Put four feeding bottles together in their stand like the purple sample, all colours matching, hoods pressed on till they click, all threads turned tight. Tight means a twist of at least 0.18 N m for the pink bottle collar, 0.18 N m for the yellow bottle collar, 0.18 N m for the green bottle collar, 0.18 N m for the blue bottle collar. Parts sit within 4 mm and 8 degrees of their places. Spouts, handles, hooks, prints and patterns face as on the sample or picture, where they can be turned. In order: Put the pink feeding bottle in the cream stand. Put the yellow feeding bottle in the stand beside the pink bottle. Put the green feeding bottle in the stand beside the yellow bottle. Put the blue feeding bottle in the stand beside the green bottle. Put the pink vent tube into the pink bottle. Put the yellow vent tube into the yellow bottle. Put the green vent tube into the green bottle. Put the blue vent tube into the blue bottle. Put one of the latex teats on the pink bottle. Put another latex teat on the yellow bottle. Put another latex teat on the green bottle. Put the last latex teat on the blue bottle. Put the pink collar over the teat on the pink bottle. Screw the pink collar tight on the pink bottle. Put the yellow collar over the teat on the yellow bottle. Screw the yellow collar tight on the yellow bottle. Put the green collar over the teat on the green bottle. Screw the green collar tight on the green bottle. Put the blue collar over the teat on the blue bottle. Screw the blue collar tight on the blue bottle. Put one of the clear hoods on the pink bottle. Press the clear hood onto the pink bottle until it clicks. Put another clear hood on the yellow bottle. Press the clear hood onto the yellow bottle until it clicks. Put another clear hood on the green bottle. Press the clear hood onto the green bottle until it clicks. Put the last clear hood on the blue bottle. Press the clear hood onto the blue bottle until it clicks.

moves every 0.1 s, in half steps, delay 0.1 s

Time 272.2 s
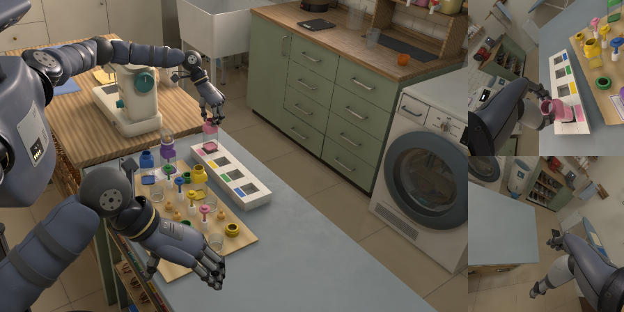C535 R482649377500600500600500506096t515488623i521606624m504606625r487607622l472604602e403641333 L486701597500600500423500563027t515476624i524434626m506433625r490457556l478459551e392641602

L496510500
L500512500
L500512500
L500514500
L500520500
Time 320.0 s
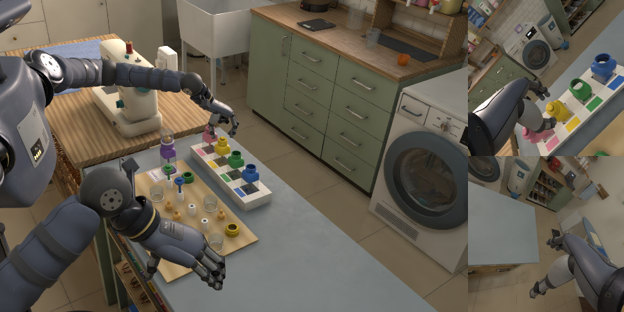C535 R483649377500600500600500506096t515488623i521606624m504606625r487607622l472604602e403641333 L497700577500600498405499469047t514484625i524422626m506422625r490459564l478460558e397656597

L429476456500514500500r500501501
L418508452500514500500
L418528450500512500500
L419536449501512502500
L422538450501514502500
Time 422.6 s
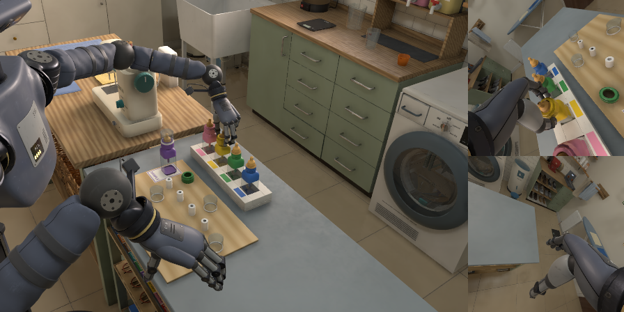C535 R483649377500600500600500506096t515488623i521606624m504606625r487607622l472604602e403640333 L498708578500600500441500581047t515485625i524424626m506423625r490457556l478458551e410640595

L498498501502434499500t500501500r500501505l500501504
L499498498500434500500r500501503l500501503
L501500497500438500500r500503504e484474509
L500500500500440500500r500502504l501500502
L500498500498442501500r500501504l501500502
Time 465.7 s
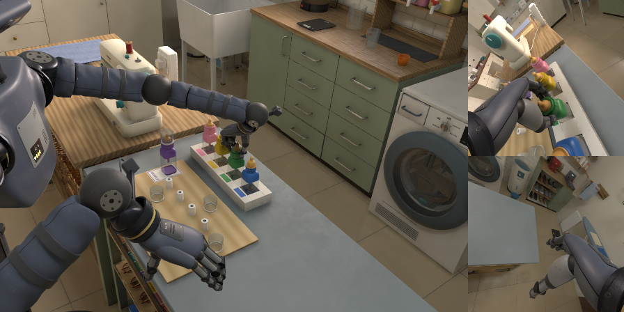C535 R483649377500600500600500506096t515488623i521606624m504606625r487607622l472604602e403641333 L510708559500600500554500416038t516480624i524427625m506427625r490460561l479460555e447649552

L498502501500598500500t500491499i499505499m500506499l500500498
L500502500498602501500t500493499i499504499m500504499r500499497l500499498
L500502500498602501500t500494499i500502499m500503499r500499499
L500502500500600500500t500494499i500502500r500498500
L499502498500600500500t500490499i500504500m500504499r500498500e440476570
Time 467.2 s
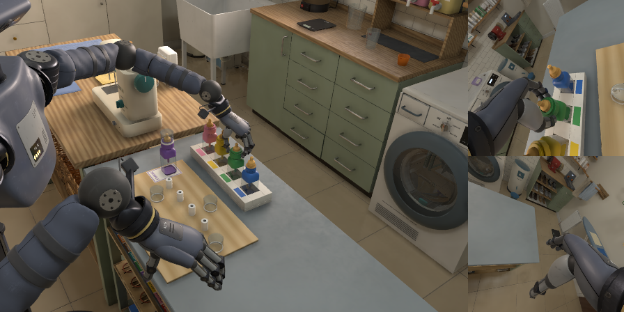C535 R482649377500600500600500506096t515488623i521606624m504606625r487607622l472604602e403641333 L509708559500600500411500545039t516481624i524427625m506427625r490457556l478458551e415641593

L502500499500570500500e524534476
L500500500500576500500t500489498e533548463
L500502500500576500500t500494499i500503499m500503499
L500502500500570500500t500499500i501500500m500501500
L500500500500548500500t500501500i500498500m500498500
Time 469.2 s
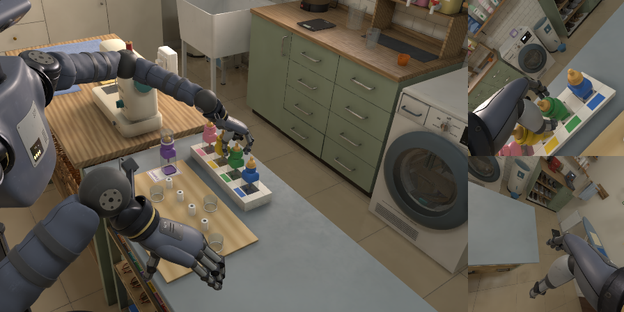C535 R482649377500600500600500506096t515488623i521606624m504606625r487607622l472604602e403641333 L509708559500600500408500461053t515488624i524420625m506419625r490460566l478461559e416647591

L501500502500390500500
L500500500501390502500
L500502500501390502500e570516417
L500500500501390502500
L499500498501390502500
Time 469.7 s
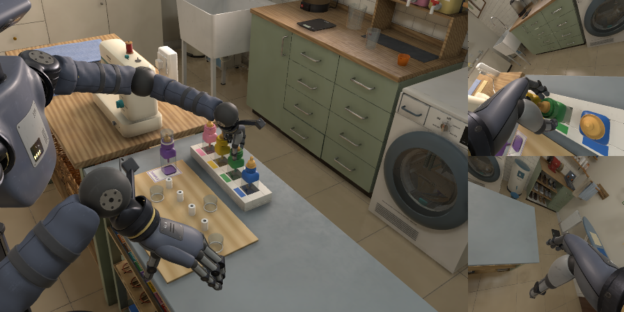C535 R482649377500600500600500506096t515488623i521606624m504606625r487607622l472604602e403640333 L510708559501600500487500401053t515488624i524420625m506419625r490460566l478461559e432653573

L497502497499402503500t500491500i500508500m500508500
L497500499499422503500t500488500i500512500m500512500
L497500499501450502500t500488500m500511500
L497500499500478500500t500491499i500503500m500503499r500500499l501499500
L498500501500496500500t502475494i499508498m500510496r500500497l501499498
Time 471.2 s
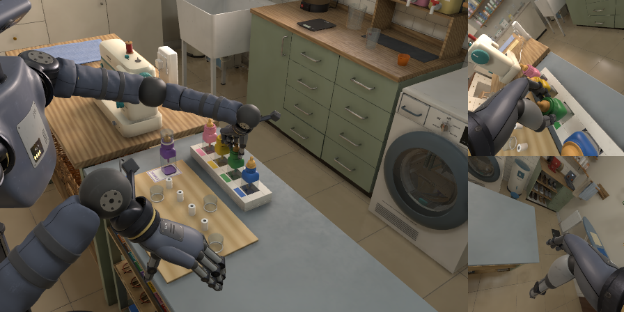C535 R483649377500600500600500506096t515488623i521606624m504606625r487607622l472604602e403641333 L510708559500600500530500405037t516478624i524428625m506426625r490460558l479460553e442654558

L498502501500606500500t503463486i497520495m499521493r500499499l500499499
L498502501500608500500i497519495m499520493l500499499
L499502503500606500500t503464487r499499499e435482578
L499504503500606500500t502465487i498519495r499499499
L501504502498608501500
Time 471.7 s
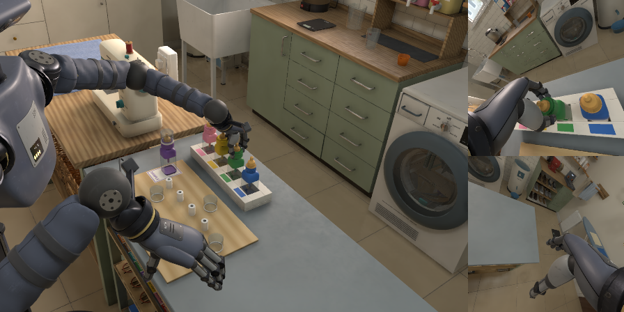C535 R482649377500600500600500506096t515488623i521606624m504606625r487607622l472604602e403640333 L509708559500600500435500424037t516479624i524428625m506426625r490458556l478459551e426652581

L501502502498606501500e444474550
L501502502497594499500
L501504502497582499500e476470524
L501504502500576500500
L502502504500570500500
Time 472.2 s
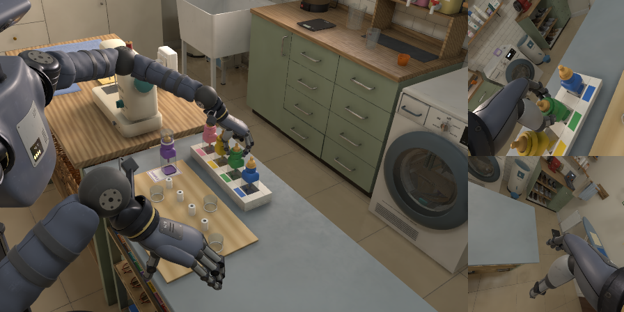C535 R482649377500600500600500506096t515488623i521606624m504606625r487607622l472604602e403641333 L509708559499600500400499504037t516479624i524428625m506426625r490458556l478458551e414645593

L502502504498566501500
L502502504498566501500
L503502501497566499500t501466488i497518495m499518494r500499500
L503502501499562498500
L502502499499540498500
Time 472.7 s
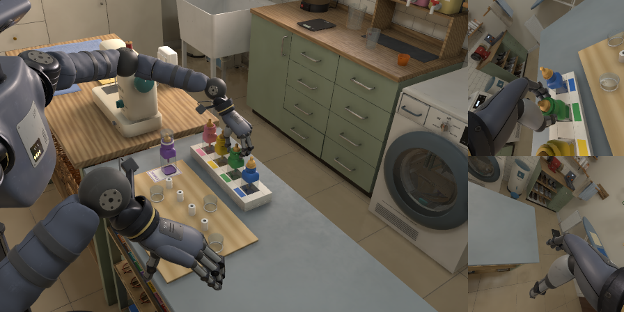C535 R482649377500600500600500506096t515488623i521606624m504606625r487607622l472604602e403641333 L509708559500600500422500562036t519479624i523428625m505427625r490458556l478458551e415645591

Lt496465488
Lt494464487i499519495
Lt494462486i499520495m501517494
L500502500500504500500
L500502500501514502500t494463486
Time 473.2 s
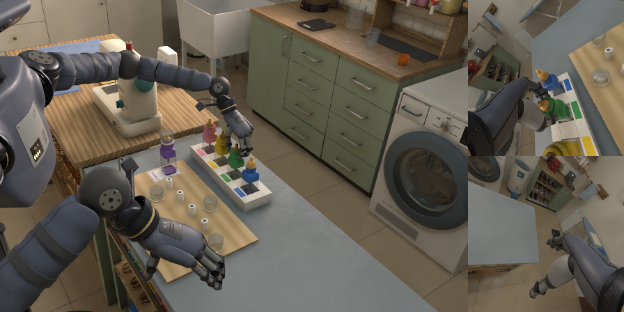C535 R482649377500600500600500506096t515488623i521606624m504606625r487607622l472604602e403641333 L509708559500600500430501571036t520479624i523428625m505428625r490457556l478458551e417647590

L502502499501524502500
L502502499500530500500t493465488i499519495m501517494
L500502500500528500500
L500502500500518500500t492466488i499518495m500516494
Li498517495
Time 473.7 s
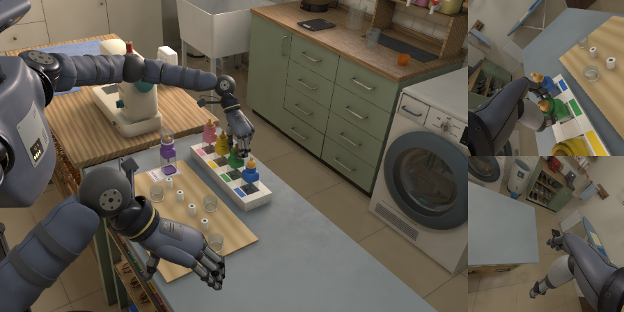C535 R482649377500600500600500506096t515488623i521606624m504606625r487607622l472604602e403641333 L509708559500600500446500584036t519479624i524428625m506428625r490457556l478458551e421648586

Lt491467489i498516496m500515495
hold
Lt496475493i499513497m501512496
Lt497491498i500504499m500504499
Lt500501500i500499500m500499500
L500502500500500500500t500502500i500498500m500498500
L500500500500498500500t499503500i500497500m500497500
L501500502500498500500t499503500i500496500m500496500
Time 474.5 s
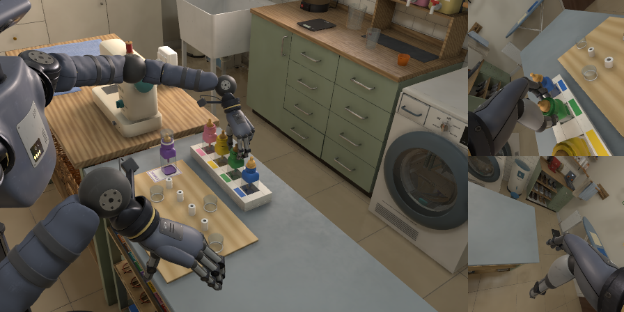C535 R482649377500600500600500506096t515488623i521606624m504606625r487607622l472604602e403641333 L509709559500600500446500584041t520482625i524426625m505426626r490457556l478458551e422648586

L501496502500498500500t498506500i500494500m500494500r500501502l500501501
L501484502500496500500t497509500i500491500m501491500r500502506l501502505
L500466500500492500500t497507500i500493500r500501505l500501504
L496438500500480500500t497504500r500501503l500501503
L488416499500466500500t498501500r500500502l500500502e462452537
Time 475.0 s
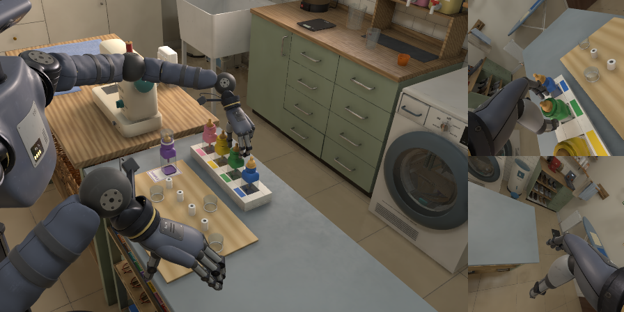C535 R483649377500600500600500506096t515488623i521606624m504606625r487607622l472604602e403641333 L509705559500600500443500582059t517490625i524417625m506417626r490459561l478460555e421647587

L463416497500456500500r500500502
L436434494500454500500t500499500r500500502l501500502
L413468494500454500500r500500502
L402500492498456501500r500500502l500500502
L398520489498466501500l500500502
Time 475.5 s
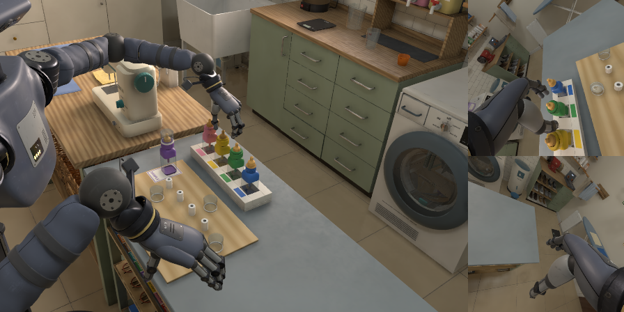C535 R482649377500600500600500506096t515488623i521606624m504606625r487607622l472604602e403640333 L497687558501600501416500554060t515491625i524416625m506415626r490459564l479460558e403635600

L400528489498478501500
L402530488499490503500r500501501
L403532490
L401532490
L401530490498500501500
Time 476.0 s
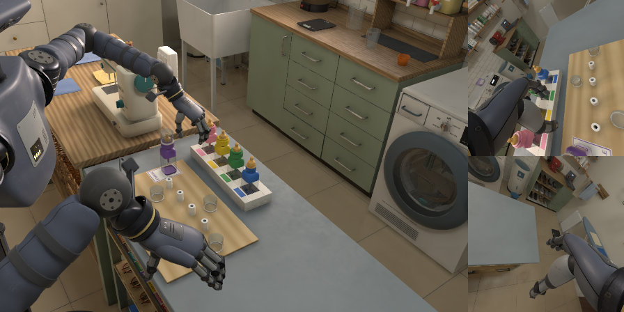C535 R482649377500600500600500506096t515488623i521606624m504606625r487607622l472604602e403640333 L469694556500600500407500537060t515491625i524416625m506415626r490460566l478461560e379631606

L402530492
L402532492
L402532492e432468491
L402532492e432472487
L406534492
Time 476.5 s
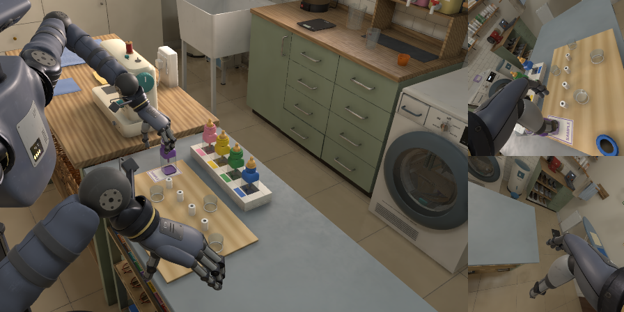C535 R482649377500600500600500506096t515488623i521606624m504606625r487607622l472604602e403640333 L441703553500600500407500537060t515491625i524416625m506415626r490460566l478461560e359621605

L408542492
L422554492
L438566495
L460572499
L478570499
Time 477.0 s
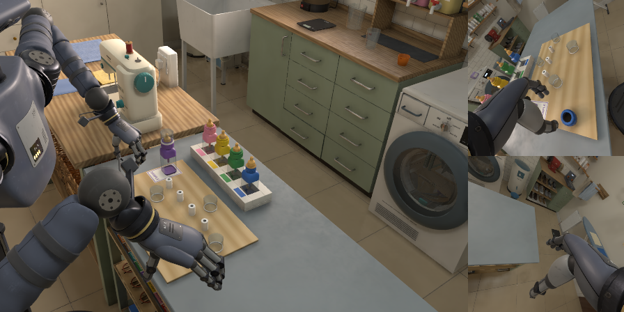C535 R482649377500600500600500506096t515488623i521606624m504606625r487607622l472604602e403640333 L418716551500600499407500537060t515491625i524416625m506415626r490460566l478461560e347620601

L488554499
L496532500
L498516501e516506506
Le513500505
hold
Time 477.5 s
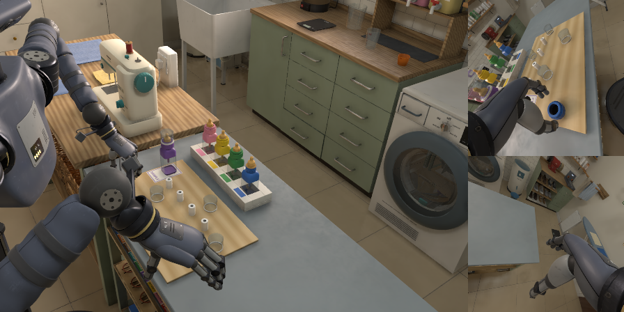C535 R482649377500600500600500506096t515488623i521606624m504606625r487607622l472604602e403640333 L415728551500600500407500537060t515491625i524416625m506415626r490460566l478461560e350627603

L500500500e506498504
Le506500504
hold
L500500500
hold
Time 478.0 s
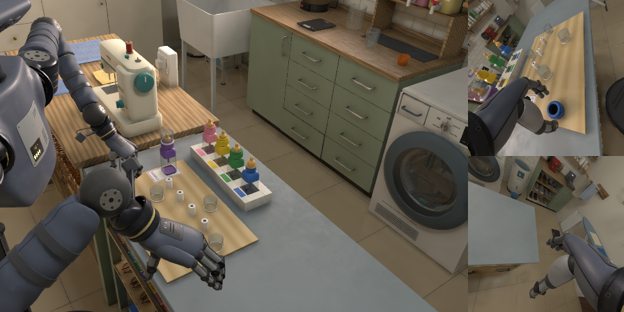C535 R482649377500600500600500506096t515488623i521606624m504606625r487607622l472604602e403640333 L415729551500600500407500537060t515491625i524416625m506415626r490460566l478461560e351626603

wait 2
L498510501
L498520501e520508504
L498528501e534510506
L498534501t500496500i500504500m500504500e541510508
L500530500i500505500m500505500
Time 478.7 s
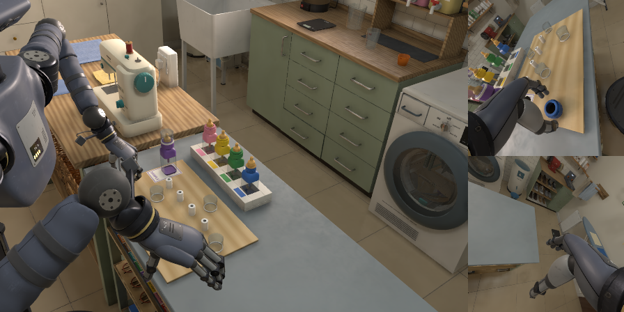C535 R482649377500600500600500506096t515488623i521606624m504606625r487607622l472604602e403640333 L415732551500600500407500538060t515491625i524416625m506415626r490460566l478461560e355628604

L502520499t500495500i500505500m500505500
Lt500496500i500505500m500505500
Lt500496500i500505500m500505500
L497500499t500496500i500505500m500505500
Lt499496500i500505500m500506500
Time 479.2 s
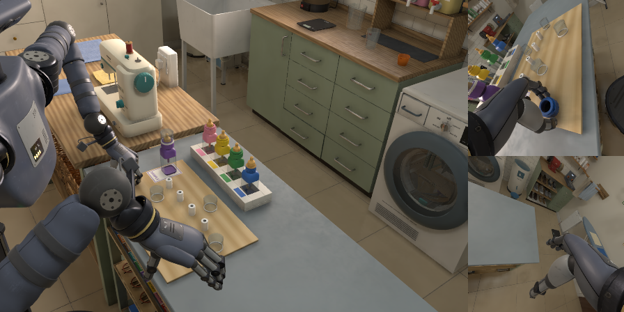C535 R482649377500600500600500506096t515488623i521606624m504606625r487607622l472604602e403641333 L415737551500600500407500537047t516485625i524423625m506423626r490460566l478461560e361630605

Lt499496500i500505500m500506500
Lt500501500i500505500m500501500
Lt500498499i500501499m500501499
Lt501492499i500501500m500503499r500500499l501500499
Lt501487498i500503499m500505498r500500497l501500497
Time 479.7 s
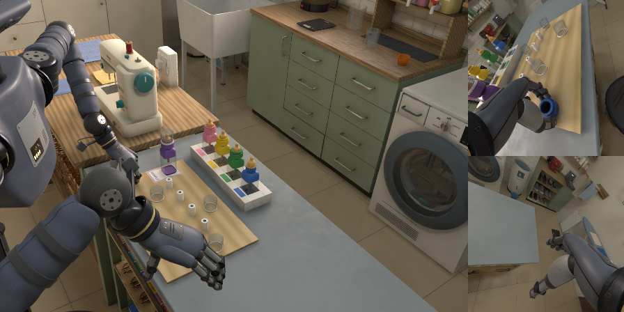C535 R482649377500600500600500506096t515488623i521606624m504606625r487607622l472604602e403641333 L415737551500600500407500537042t515484625i524428626m506427626r490460566l478461560e361630605

Lt501487498i499505499m500506498
Li499507499m500507498r500500497
Li499506499r500500497l501500498
Ll501500498
L502492499r500500497l500500498
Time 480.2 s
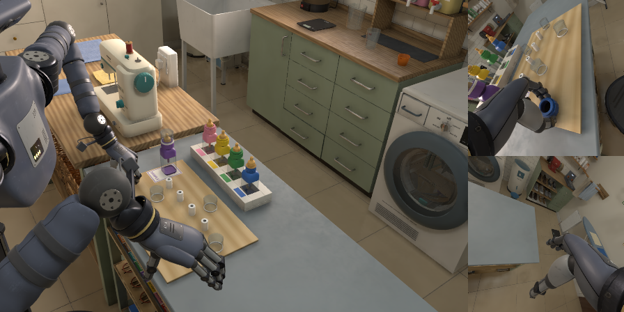C535 R482649377500600500600500506096t515488623i521606624m504606625r487607622l472604602e403641333 L415737551500600500407500537039t515482624i524428625m506427625r490460562l479460556e361630605

L506476499r500499497l500500498
Re500502500 L528464498e497484499
L563458493r500499497l500499498
L589456488
L601456489
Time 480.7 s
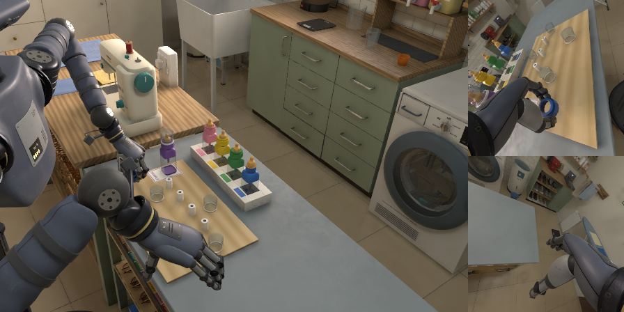C535 R482649377500600500600500506096t515488623i521606624m504606625r487607622l472604602e403641333 L424729550500600500407500538039t515482624i524428625m506427625r490459558l479460553e362627605

L601456489r500499499l500499499
L601454489
L596454489502488499500
L590458490502468499500r499499499l500499499
L584462492500450500500
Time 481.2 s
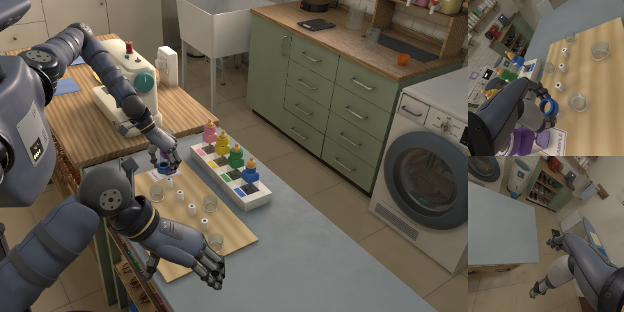C535 R482649377500600500600500506096t515488623i521606624m504606625r487607622l472604602e403641333 L452717547500600500405500531039t515482624i524428625m506427625r490458556l478459552e376631606

L582462491499434498500
L582462491499424498500
L582464491500422500500
L584464490502422499500e616508456
L584464490502422499500
